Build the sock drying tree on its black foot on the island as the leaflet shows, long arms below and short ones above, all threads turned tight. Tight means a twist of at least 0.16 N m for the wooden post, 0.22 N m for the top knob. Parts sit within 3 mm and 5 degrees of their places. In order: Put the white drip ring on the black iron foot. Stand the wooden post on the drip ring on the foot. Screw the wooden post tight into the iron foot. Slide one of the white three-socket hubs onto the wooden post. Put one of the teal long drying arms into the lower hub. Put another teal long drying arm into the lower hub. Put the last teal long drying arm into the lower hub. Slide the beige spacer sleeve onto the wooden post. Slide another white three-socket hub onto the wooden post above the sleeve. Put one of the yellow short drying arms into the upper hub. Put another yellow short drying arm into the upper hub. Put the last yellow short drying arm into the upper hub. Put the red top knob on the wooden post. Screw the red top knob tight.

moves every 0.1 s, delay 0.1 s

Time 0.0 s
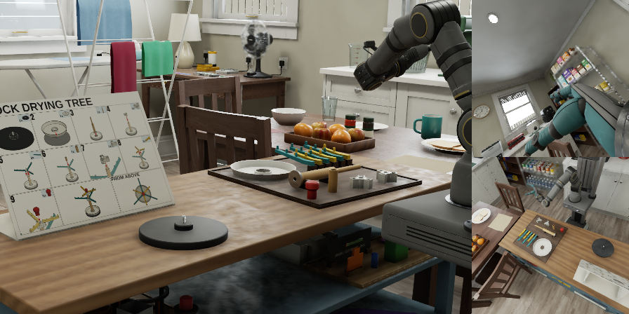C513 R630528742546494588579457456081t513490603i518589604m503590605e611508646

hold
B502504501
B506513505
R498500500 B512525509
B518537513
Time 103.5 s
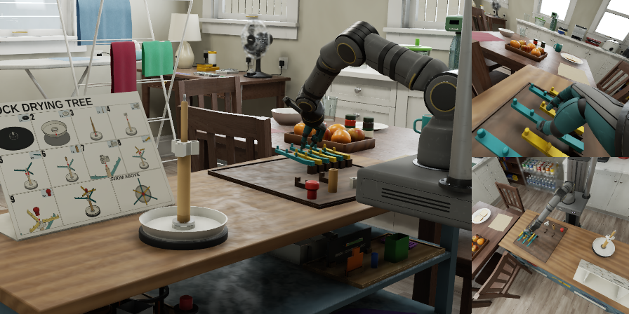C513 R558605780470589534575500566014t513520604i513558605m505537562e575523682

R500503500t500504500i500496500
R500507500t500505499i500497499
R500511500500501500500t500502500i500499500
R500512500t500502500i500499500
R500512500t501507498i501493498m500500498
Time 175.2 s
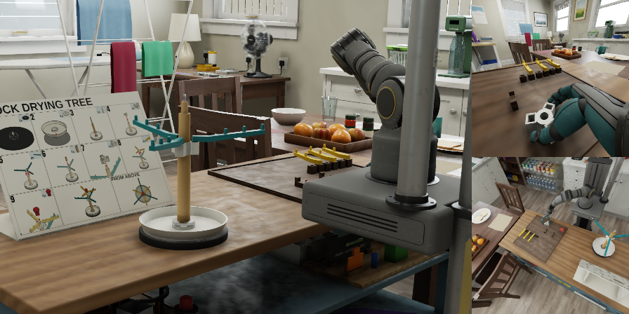C513 R590616721430570511516500599059t513503605i517574605m503575605e571527670

hold
Rt500504500i500494500m500495500
hold
Rt500504500i500494500m500495500
Rt500504500i500495500m500495500
Rt500504500i500495500m500495500
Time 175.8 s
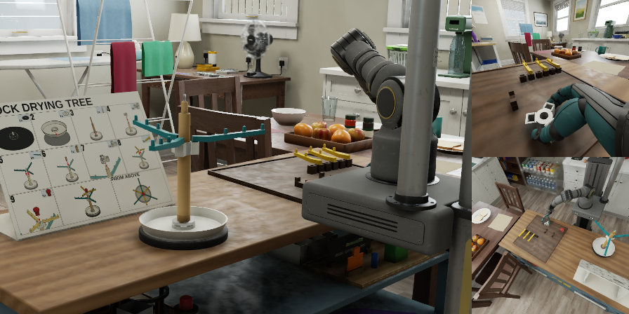C513 R590616721430570511516500599050t513507605i517569605m503570605e571527670

Rt500504500i500495500m500495500
Rt499504500i500495500m500495500
Rt499499500i501500500m500495500
Rt500501500i501500500m500499500
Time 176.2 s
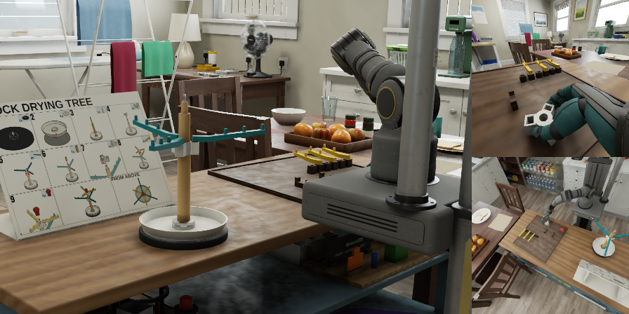C513 R590616721430570511516500599042t513510605i517564605m503564606e571527670

Rt501508499i500496499m500499499
Rt501516498i499492499m500497499
Rt501518497i499490498m500495498
R500496500m500494498
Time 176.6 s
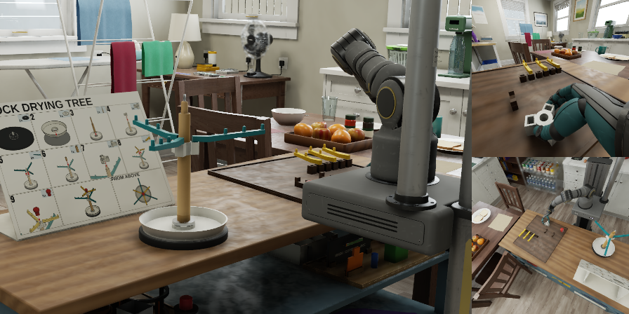C513 R590616721430570511516500599039t513512604i517563605m503564605e571527670

R500491500t501517497i500488498m500492498
R500484501e495490495
R500478501
R499475501
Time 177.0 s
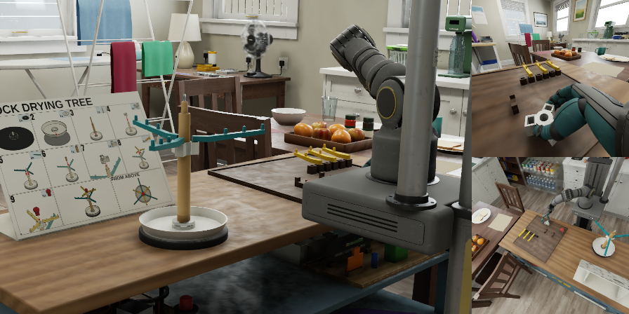C513 R590612721430571512516500599039t513512604i518563605m503563605e571525669

R499475500
R500480500
hold
R500496500
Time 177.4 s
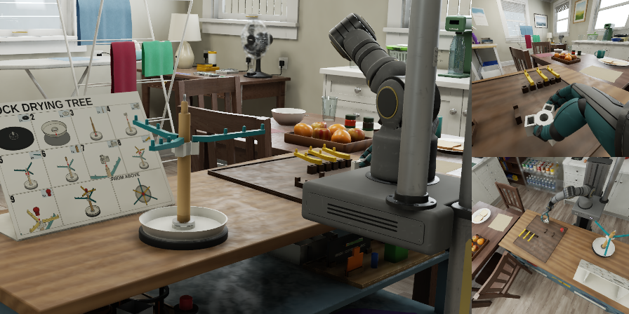C513 R590603721430571512516500599039t513512604i518562605m503563605e569518665

hold
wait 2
Re506496499
Re520485497
R501500500e532477495
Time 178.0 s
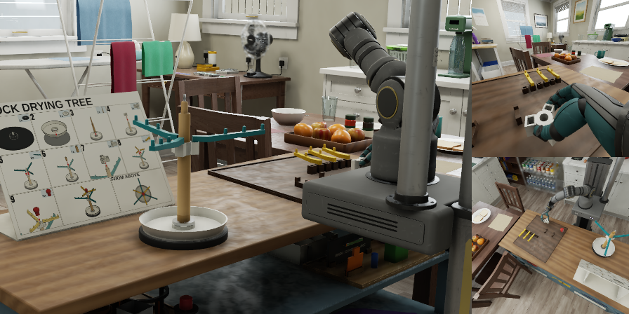C513 R589603721430570511516500599039t513512604i518562605m503563605e570517665

Re538475494
Re539477492
Re538481491
Re537484490
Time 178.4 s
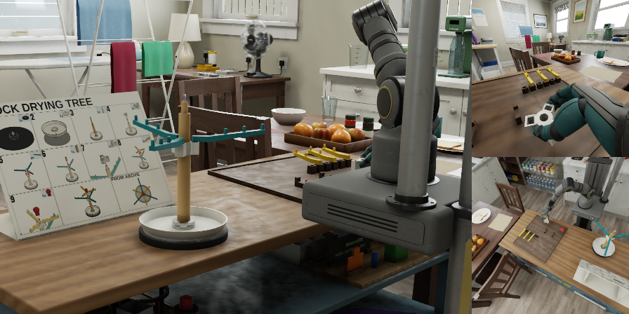C513 R590603721430570512516500599039t513512604i518562605m503563605e583509663

Re534488490
hold
hold
hold
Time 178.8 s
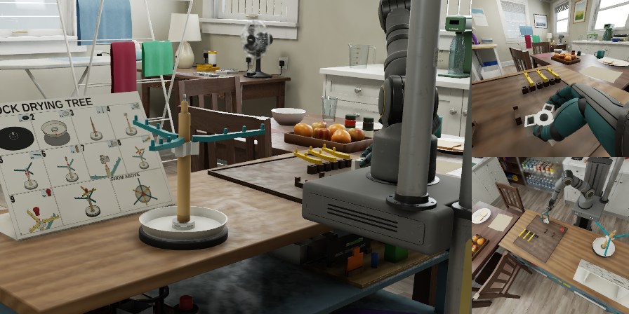C513 R590603721430570512516500599039t513512604i518562605m503563605e595504660

R487497499
R472495497
R455492494
R444490491
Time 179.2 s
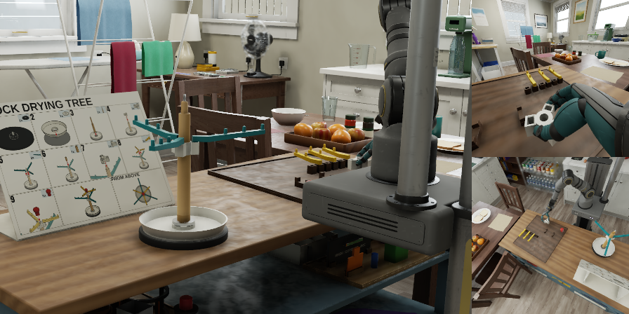C513 R585602720430570512516500599039t513512604i518562605m503563605e593503658

R437486489501500500500
R434484488502501500500
R433482486502502500500
R433479485501502501500
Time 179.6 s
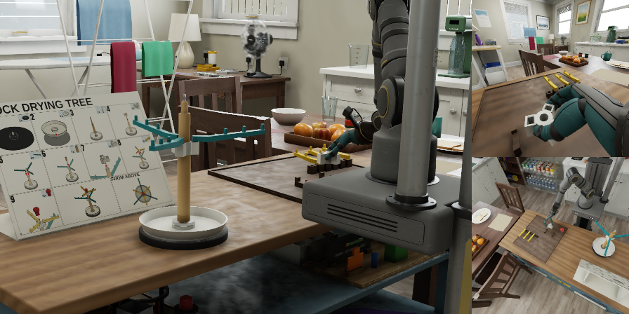C513 R563597716430570513517499599039t513512604i518562605m503563605e585496651

R435476484501502501500
R437472483501503502500
R441468481501503502500
R444465478501503502500t500517498m501494499
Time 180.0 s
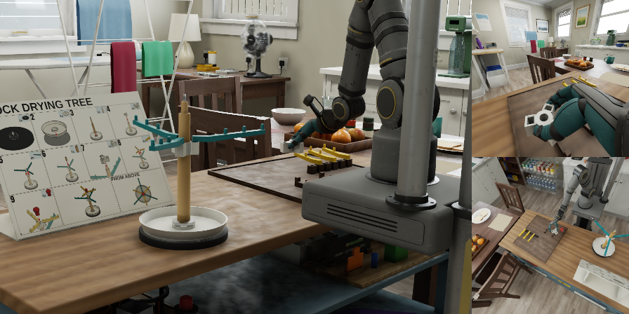C513 R538589711430569516520497598039t513512604i518562605m503563605e577490640

R449461475501503502500
R454458471500502502500
R460457465499502502500
R465456461
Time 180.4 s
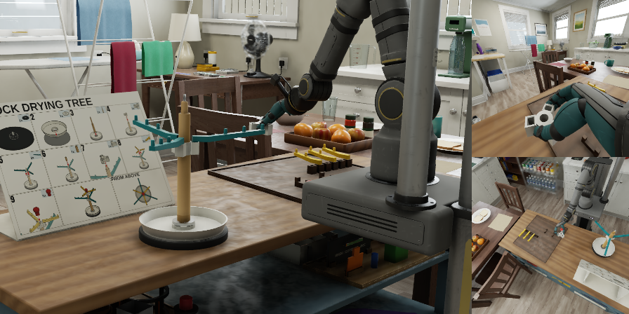C513 R519574701429568520524497597039t512511605i518562605m504563605e577485626

R469457456
R472459452498500500500
R475463447
R476467444498499499500
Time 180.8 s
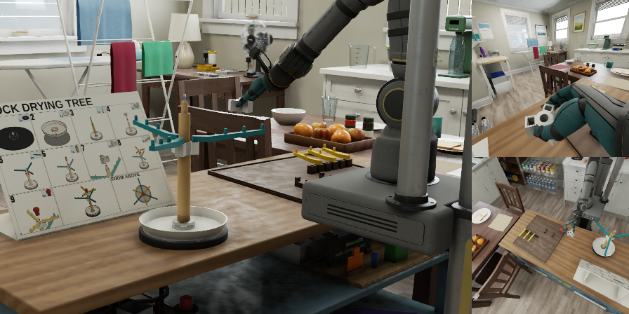C513 R506558685428567520525498597039t512511605i518562605m504563605e586482614

R477472442498499498500
R476476441t502518497
R475480440
R474484439499500499500
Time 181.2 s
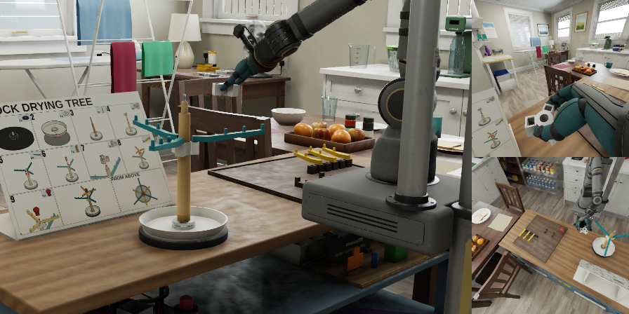C513 R497546662429568518524499597039t512511605i518562605m504563605e593482608

R473488438
R472491437500500499500
R473494439
R474497442
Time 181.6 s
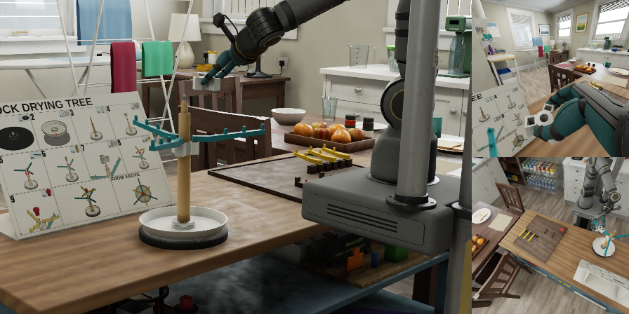C513 R487541638430569518524499597039t512511605i518562605m504563605e588482608

R479499452t503518497m499493498
R484499463
R491499480
hold
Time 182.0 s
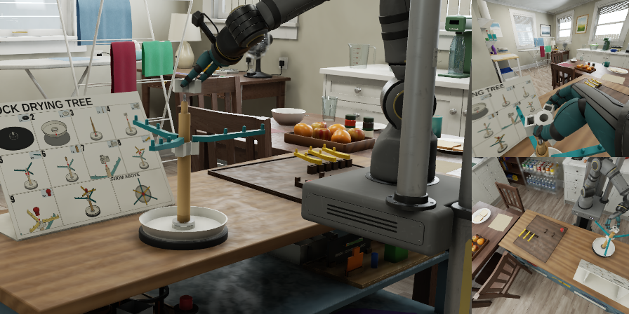C513 R479541619430569518524499597039t513511605i518562605m503563605e577483608

R499500500
hold
hold
hold
hold
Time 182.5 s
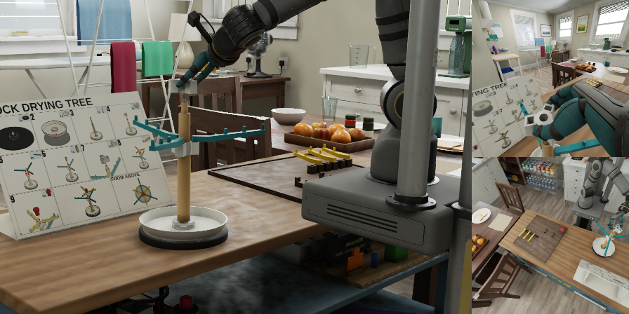C513 R478541616430569518524499597039t514511605i518562605m503563605e575484608

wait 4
R501499502
hold
Rt500518497m501494499
hold
hold
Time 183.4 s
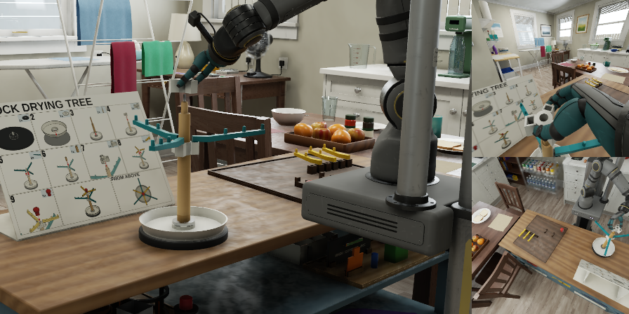C513 R478540617430569518524499597039t513511605i518562605m503563605e576483608

R501503501
R501507501500499499500
R501510501
R500512501
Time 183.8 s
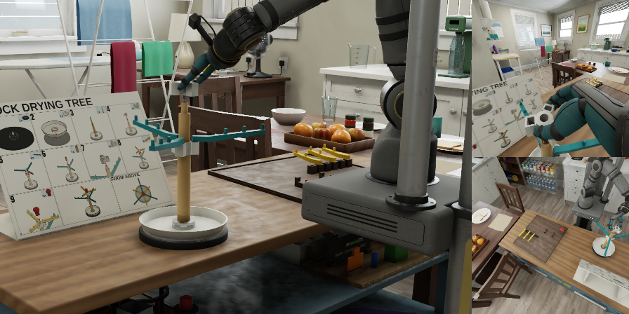C513 R478542617430570517523499597039t512512605i518562605m504563606e575484608

R500513501
R500514501
R501514502
R501514502
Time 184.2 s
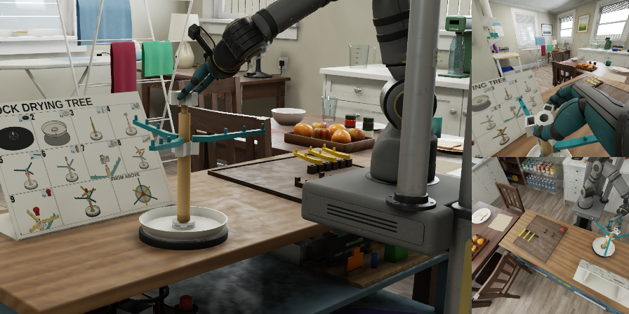C513 R478547617430570517523499597039t512512605i518562605m504563606e573484608

R501512501
R500508501
R500504501
hold
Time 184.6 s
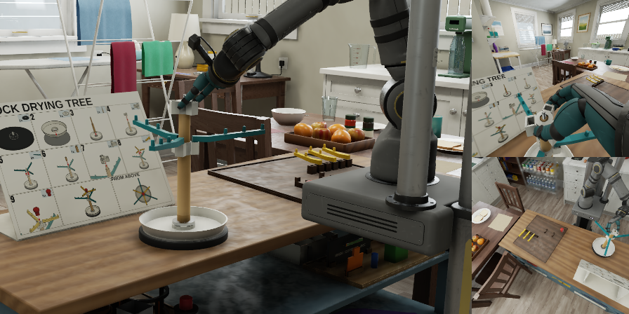C513 R478551617430570517523499597039t512512605i518562605m504563606e571485608

hold
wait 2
Rt502517497
hold
hold
